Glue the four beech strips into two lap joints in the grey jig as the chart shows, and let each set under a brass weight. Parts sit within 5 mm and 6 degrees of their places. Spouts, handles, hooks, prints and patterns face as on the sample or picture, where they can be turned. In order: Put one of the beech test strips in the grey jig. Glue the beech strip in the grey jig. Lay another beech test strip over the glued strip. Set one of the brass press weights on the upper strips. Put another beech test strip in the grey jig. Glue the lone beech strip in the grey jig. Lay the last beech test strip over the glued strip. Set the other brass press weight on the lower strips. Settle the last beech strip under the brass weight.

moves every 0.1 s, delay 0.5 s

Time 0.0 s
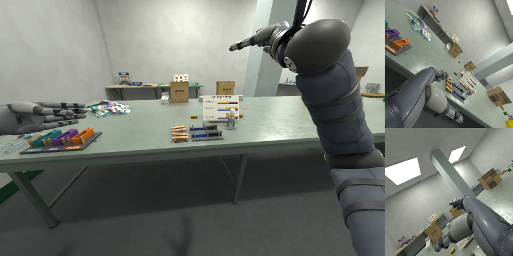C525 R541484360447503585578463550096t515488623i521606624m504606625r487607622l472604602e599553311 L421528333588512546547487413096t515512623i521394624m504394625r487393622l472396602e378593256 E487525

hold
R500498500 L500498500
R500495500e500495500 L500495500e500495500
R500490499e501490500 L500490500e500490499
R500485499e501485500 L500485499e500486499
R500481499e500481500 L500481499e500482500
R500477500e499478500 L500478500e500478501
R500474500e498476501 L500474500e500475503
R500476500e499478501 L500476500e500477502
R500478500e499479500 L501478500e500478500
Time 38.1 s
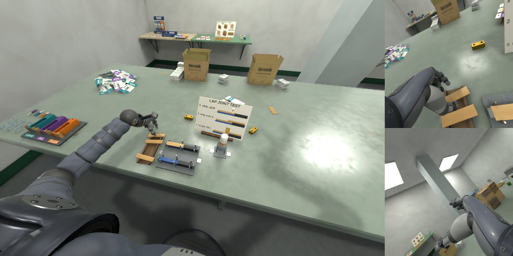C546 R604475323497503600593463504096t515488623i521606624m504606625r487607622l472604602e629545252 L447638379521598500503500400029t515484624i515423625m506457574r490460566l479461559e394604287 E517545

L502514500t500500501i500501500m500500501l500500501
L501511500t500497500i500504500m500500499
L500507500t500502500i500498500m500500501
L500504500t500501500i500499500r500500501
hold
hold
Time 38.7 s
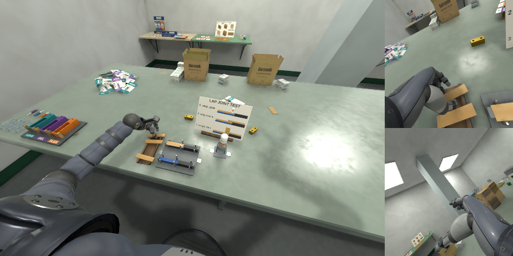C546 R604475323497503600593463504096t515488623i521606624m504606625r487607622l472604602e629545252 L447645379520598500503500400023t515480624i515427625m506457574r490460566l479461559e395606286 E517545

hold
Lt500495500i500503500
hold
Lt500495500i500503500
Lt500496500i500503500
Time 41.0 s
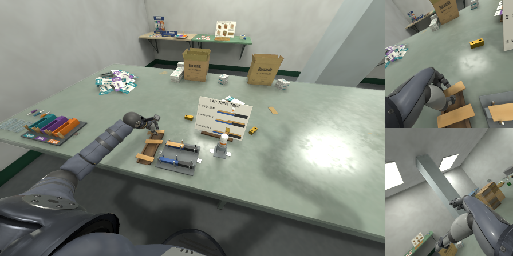C546 R604475323497503600593463504096t515488623i521606624m504606625r487607622l472604602e629545252 L449640378520598501502500400009t515469624i515434625m506457568r490460561l479460555e395605287 E517545

L545498476500507500500i502512497m500499499r499499499l500499499
L546499476499508500500
L544501478499508499500
L540504480500507499500m500499499r500499499
L531506484500505500500
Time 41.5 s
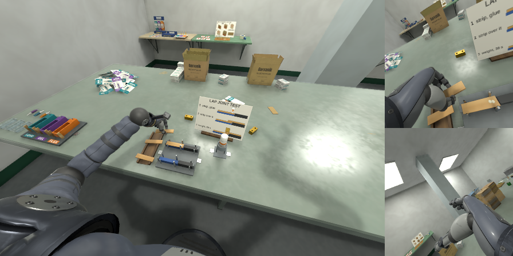C546 R604475323497503600593463504096t515488623i521606624m504606625r487607622l472604602e629545252 L467630369520598499492500400009t515469624i515434625m506457564r491459557l479459552e399606291 E517545

L519509490500503500500
L509508495
L503506498
L501503499
hold
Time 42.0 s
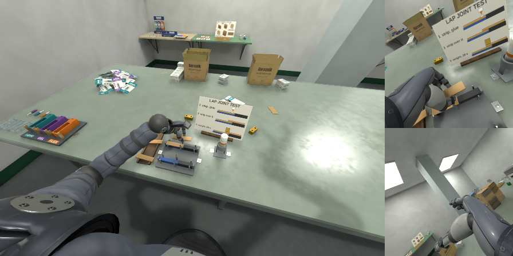C546 R604475323497503600593463504096t515488623i521606624m504606625r487607622l472604602e629545252 L491630356521598496478500402009t515469624i515434625m506455563r490458556l478458551e411613294 E517545

L500500500
hold
hold
L499503499502501501500
L499506497503502501500
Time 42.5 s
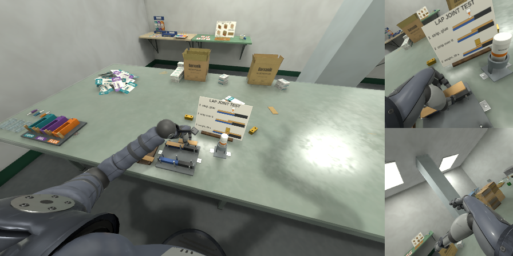C546 R604475323497503600593463504096t515488623i521606624m504606625r487607622l472604602e629545252 L497634353520598495475500403010t515469624i515434625m506455562r490458556l478458551e414615294 E517545

L500510498502502501500
L500513499
L500515499
L500514500
L500509500
L500505500
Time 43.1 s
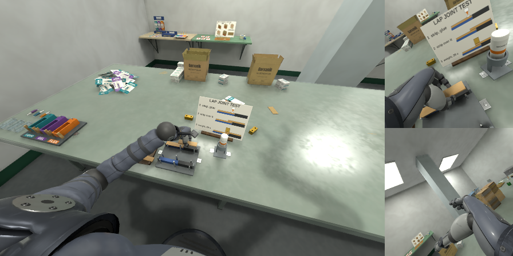C546 R604475323497503600593463504096t515488623i521606624m504606625r487607622l472604602e629545252 L496636352519598497474503404010t515469624i515434625m506455562r490458556l478458551e414615293 E517545

hold
hold
L500500500
hold
Lt500491498i502510498
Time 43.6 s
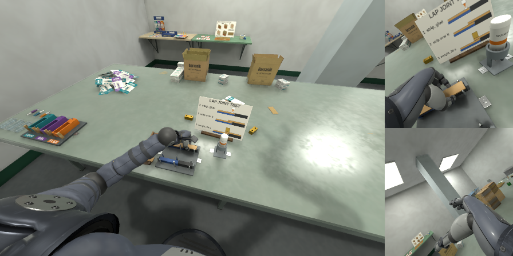C546 R604475323497503600593463504096t515488623i521606624m504606625r487607622l472604602e629545252 L496642352519598497473503404010t515469624i515434625m506455562r490458556l478458551e413617290 E517545

L500499500t500497499i501503499
Lt500501500i500499500
L500499500t500502500i499498500
L500498500t500503500i499497500
L500491500t500504500i500496500
L499482501t500513500i500488500m500501505r500500503l500502504
L497476505501497499500t500521500i500481500m500502507r500501504l500501503
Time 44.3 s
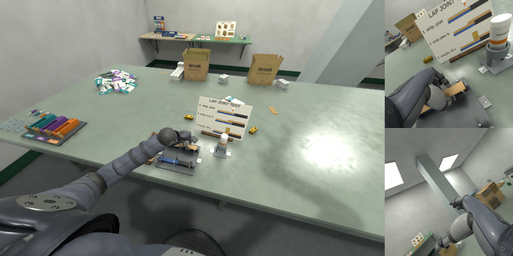C546 R604475323497503600593463504096t515488623i521606624m504606625r487607622l472604602e629545252 L496643352519598497473503404011t515470624i516434625m506455562r490458556l478458551e413617290 E517545

L496473510502493497500t500521500i500482500m500501508r500502507l501502506
L494478515502489496500t500514500m500500506r500500504l500500503
L492486518502486495500m500500505r500500504l500500503
L491493521502485495500r500500502l500500502
L490497523503484494500r500500502e505502500
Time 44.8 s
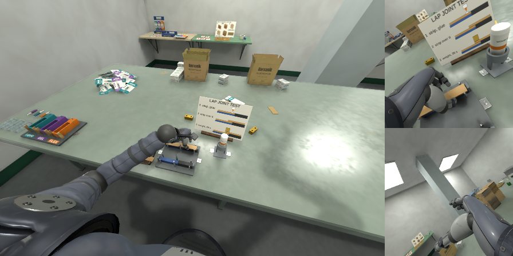C546 R604475323497503600593463504096t515488623i521606624m504606625r487607622l472604602e629545252 L496637353519598498474503404024t515479624i515424625m506456565r490458558l478459553e413616292 E517545

L490499523503483494500r500500502
L490501523503483494500l501500501
L492502523503483494500r500501501
L493502523504483494500
L494502523504483494500l500501501
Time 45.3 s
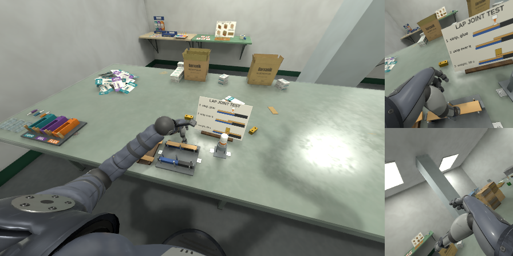C546 R604475323497503600593463504096t515488623i521606624m504606625r487607622l472604602e629545252 L492629363527596507498508400049t515497624i515409625m506457574r490459564l478460558e416616294 E517545

L496503523503483494500
L498502523503483494500
L499502523503483494500
L500502523503483494500
L502502524503483494500
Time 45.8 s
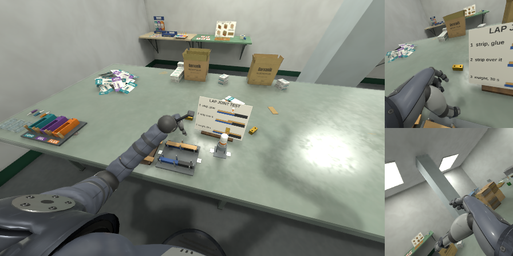C546 R604475323497503600593463504096t515488623i521606624m504606625r487607622l472604602e629545252 L488629376534591523531512406049t515497624i515409625m506457574r490460566l479460559e421619293 E517545

L503502524504483494500e526497510
L504502524504483494500e526495511
L506502523503483495500e529494512
L508503523503483494500e526489516
L508504524503483494500e519483520
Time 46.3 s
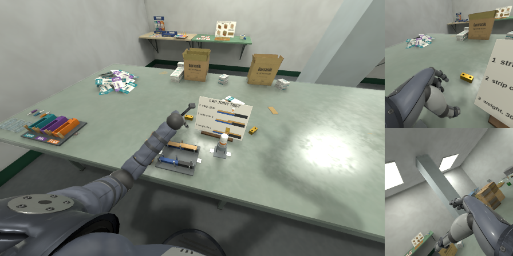C546 R604475323497503600593463504096t515488623i521606624m504606625r487607622l472604602e629545252 L487630390534586539561511422049t515497624i515409625m506457574r490460566l479461560e434622295 E517545

L507506525503483494500e518478522
L506509525503484494500e524479519
L507511524502486495500e529480515
L506512518502490497500
L504512511501495498500
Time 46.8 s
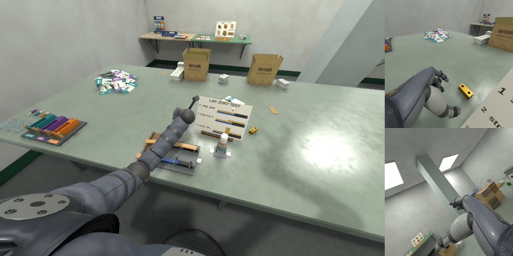C546 R604475323497503600593463504096t515488623i521606624m504606625r487607622l472604602e629545252 L490632404529579554584507446049t515497624i515409625m506457574r490460566l479461560e448619302 E517545

L501510506500498499500
L500505503
hold
hold
hold
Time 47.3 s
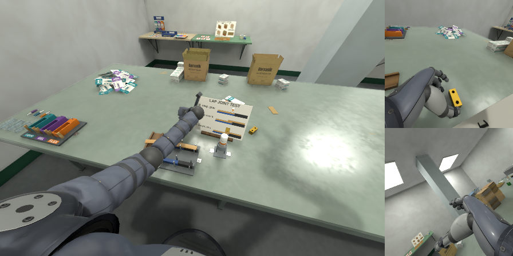C546 R604475323497503600593463504096t515488623i521606624m504606625r487607622l472604602e629545252 L493637416520574564595501468049t515497624i515409625m506457574r490460566l479461560e461608311 E517545

L500507502500499500500
L501513504
L502515505
L502514505
L501512504
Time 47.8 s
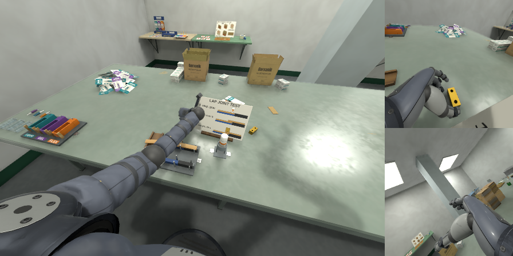C546 R604475323497503600593463504096t515488623i521606624m504606625r487607622l472604602e629545252 L494639418520574564595500469049t515497624i515409625m506457574r490460566l479461560e464606312 E517545

L501510503
L501507502
L501504501
hold
hold
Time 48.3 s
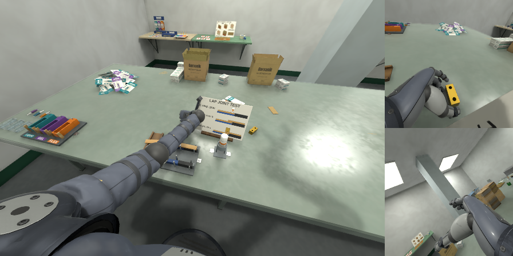C546 R604475323497503600593463504096t515488623i521606624m504606625r487607622l472604602e629545252 L494646420520574564595500470049t515497624i515409625m506457574r490460566l479461560e467603313 E517545

hold
L499500500t500494500i500505500
hold
Li500505500
Lt500495500i500505500
Lt500495500i500505500
Li500505500
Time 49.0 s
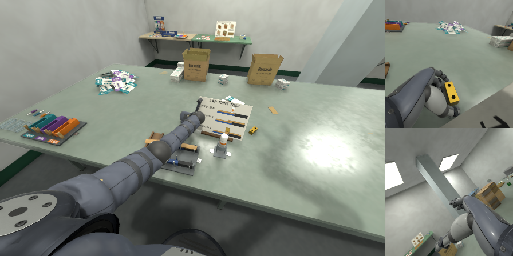C546 R604475323497503600593463504096t515488623i521606624m504606625r487607622l472604602e629545252 L495648421520574564595500470049t515497624i515409625m506457574r490460566l479461560e470601314 E517545

Lt500501500i500505500
Lt501492500i501509500m500500499r500500499l500500499
Lt501482498i501518498m500500497r500500497l501500497
Lt502472495i503524495
L500495500m500500497r500500497l501499497
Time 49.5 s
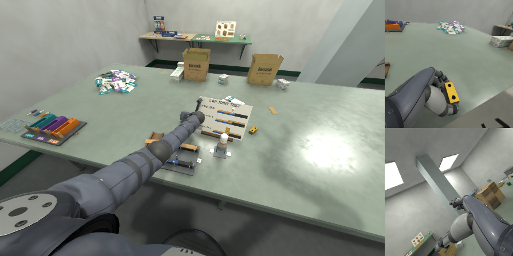C546 R604475323497503600593463504096t515488623i521606624m504606625r487607622l472604602e629545252 L495649421520574564595500470037t515489624i515417625m506457574r490460566l479461560e470601314 E517545

L500486500t502472494i503526494m500500497r500500497l501499497
L500475499i502527494m500500497
L499466496500502500500t503473495m500500497r500500497l500500498
L498464492500506500500
L496468486500509500500m500500497r500499497l500500498
L495476481500512500500e468519490
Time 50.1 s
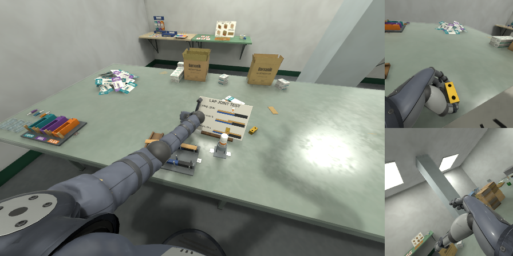C546 R604475323497503600593463504096t515488623i521606624m504606625r487607622l472604602e629545252 L495647421520574564595500470034t514487624i516420625m506457570r490460562l479461556e469602314 E517545

L495481477501515499500m500500497l500499498e464519487
L495486475501517499500m500499498r499499498e463518485
L495491474500518500500e463515484
L495495474500518500500
L495497475500518500500m500499499r500498499l500499499
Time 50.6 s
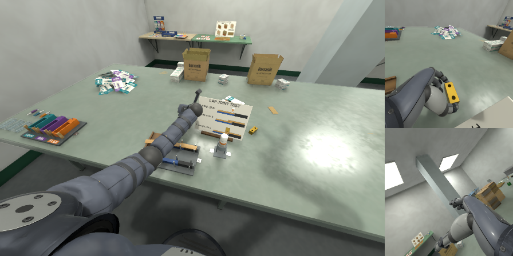C546 R604475323497503600593463504096t515488623i521606624m504606625r487607622l472604602e629545252 L494631416526575561592500461034t514487624i515420625m506456566r491459558l479460553e461607311 E517545

L495498475500519500500
L495498475500519500500
L495499475500518499500
L495499476500518499500e464496488
L495499476500518500500e464492489
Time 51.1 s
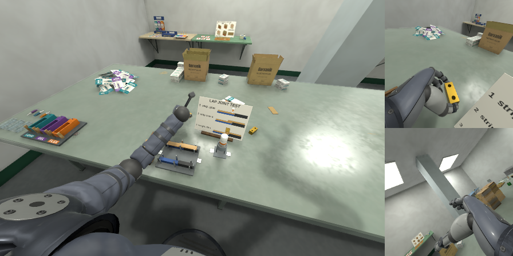C546 R604475323497503600593463504096t515488623i521606624m504606625r487607622l472604602e629545252 L492626402544575550575500433034t514487624i515420625m506456564r490458556l478459551e441616303 E517545

L495499476500518500500e465490489
L495499476500518500500
L495499476500518500500
L495499476500518500500
L495499475500518500500
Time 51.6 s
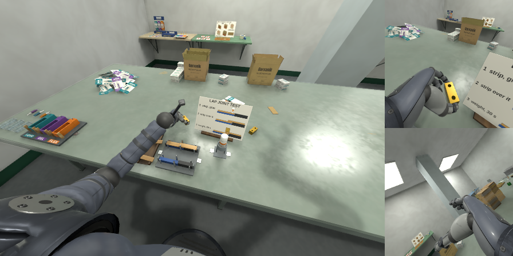C546 R604475323497503600593463504096t515488623i521606624m504606625r487607622l472604602e629545252 L490626388559574531547500412035t514487624i515420625m506455563r490457556l478458551e422618295 E517545

L496500475500518500500
L496501475499518500500
L496502475499518499500
L496504476500516499500
L497506481500513500500
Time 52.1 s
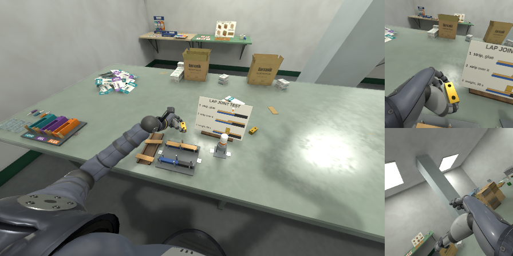C546 R604475323497503600593463504096t515488623i521606624m504606625r487607622l472604602e629545252 L487626373566575510514500401035t514487624i515420625m506455563r490457556l478458551e404611290 E517545

L498507487500509500500
L498507493500505500500
L499505497
L500502499499501500500
hold
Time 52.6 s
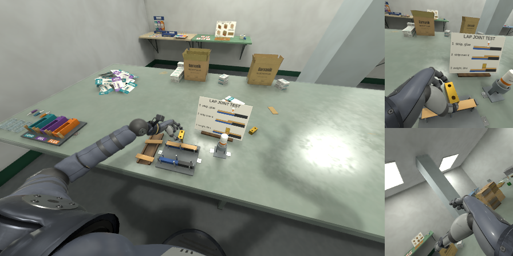C546 R604475323497503600593463504096t515488623i521606624m504606625r487607622l472604602e629545252 L485628359566575488482500402035t514487624i515420625m506455563r490457556l478458551e391601286 E517545

hold
hold
L500501499
L500503499500500499500
L501504499
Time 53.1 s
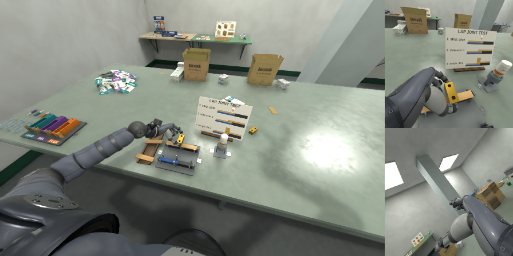C546 R604475323497503600593463504096t515488623i521606624m504606625r487607622l472604602e629545252 L485631356565575483475500403035t514487624i515420625m506455563r490457556l478458551e389599285 E517545

L501505498499499499500
L500505498
L500505500500500499500
L500505500
L500505499
L500504500
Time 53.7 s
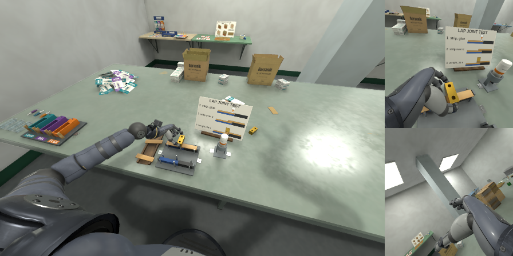C546 R604475323497503600593463504096t515488623i521606624m504606625r487607622l472604602e629545252 L485633356565574483475500403035t514487624i515420625m506455563r490457556l478458551e389600285 E517545

L500504500
L500504500
L500505500
L500504500
L500502499
